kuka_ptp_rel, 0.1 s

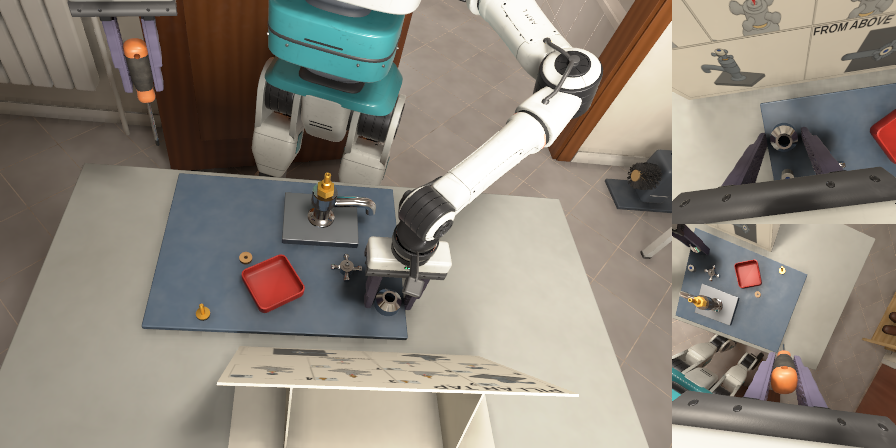R joints 107 39 -84 91 104 -105 -154, 475 -194 310, 0 0 -100, 49 -87 0, 32. L joints 87 39 -108 75 -87 70 -128, 545 271 28, 0 0 -100, 28 -96 0, 64. Torso joints 382. Base. Camera 1007 203 811, -60 -7 -79, -28 95 12

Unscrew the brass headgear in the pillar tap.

R: PTP_REL {A1 0.01, A2 0.04, A3 0.01, A4 0.07, A5 0.01, A6 0.00, A7 0.03}
R: GRIP(0.4)
L: PTP_REL {A1 0.70, A2 0.31, A3 0.23, A4 0.57, A5 0.17, A6 0.74, A7 0.16}
